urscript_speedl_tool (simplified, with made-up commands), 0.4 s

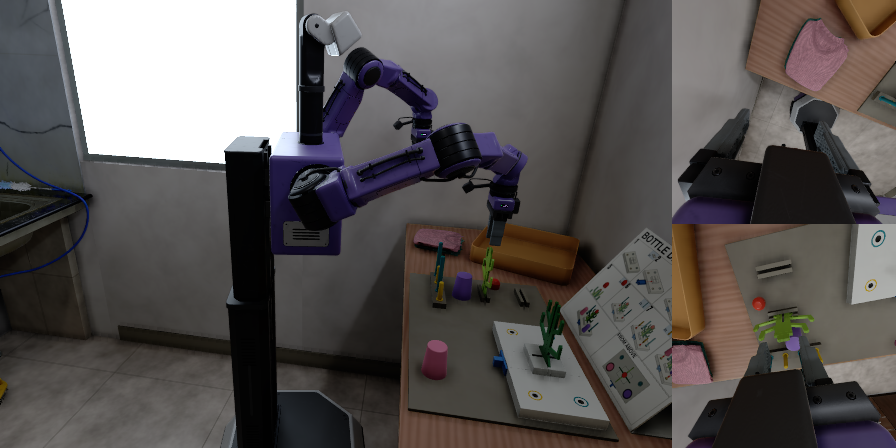R 446 448 1074, -1 100 0, -16 0 -99, 42. L 306 348 1516, 0 100 0, 3 0 -100, 94. Base. Camera 639, 1 37 93, 100 -3 0

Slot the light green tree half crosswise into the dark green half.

right: speedl(in_tool([0.000, 0.000, 0.002, 0.00, 0.00, 0.00]), a=5)
right: rq_move(141)
left: speedl(in_tool([0.000, 0.000, 0.000, 0.00, 0.00, 0.00]), a=5)
left: rq_move(0)
set_base([0.000, 0.000, 0.000])
